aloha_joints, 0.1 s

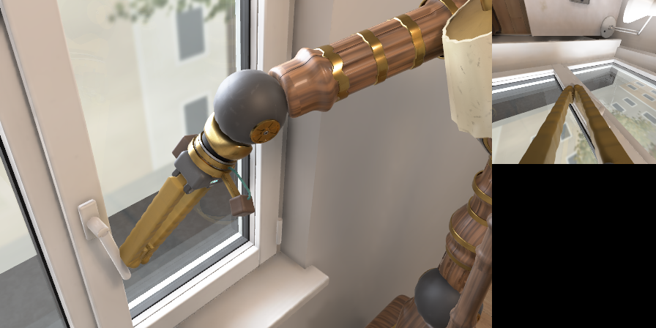R joints -68 -8 112 -16 45 71, 328 593 1288, 38 42 -82, -17 91 38, 0. Camera -187 832 1865, 59 -54 -60, -68 -73 0
[-1.184, -0.139, 1.951, -0.281, 0.777, 1.239, 0.00]

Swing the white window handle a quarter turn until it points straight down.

[-1.174, -0.144, 1.970, -0.277, 0.761, 1.226, 0.00]
